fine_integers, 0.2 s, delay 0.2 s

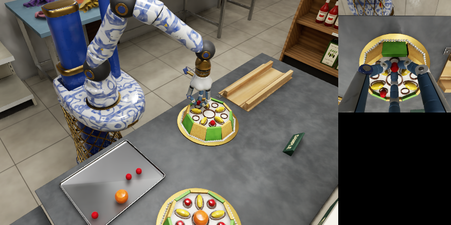R 404 273 931, 0 -1 -100, 50 87 -1, 17, tips 0 -16 147, 14 8 147, -15 8 146. Base. Camera 940 -403 1675, -53 49 -69, 68 74 1
40383,27256,93137,-8131,-30342,98,1666,0,-1646,14673,1385,816,14651,-1459,761,14633,0,0,0

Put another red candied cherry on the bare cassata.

40433,27245,92112,-8131,-30358,77,1617,0,-1726,14655,1422,821,14575,-1535,806,14635,4,-16,0
